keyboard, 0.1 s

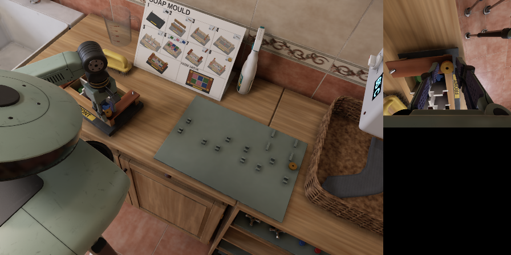R -239 811 614, 0 100 0, -67 0 -74, 37. Base. Camera 911, 6 82 57, 100 -7 0

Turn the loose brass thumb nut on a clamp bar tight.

> q12
